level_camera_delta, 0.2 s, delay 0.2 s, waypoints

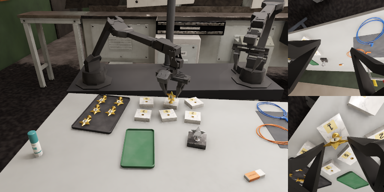R 121 461 838, -2 100 0, 85 2 -53, 50. L 461 365 907, -22 93 -31, 82 0 -57, 66. Camera 526, 0 49 87, 100 0 0

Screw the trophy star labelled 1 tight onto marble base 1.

R499500502499590501490 L500501500501500499500
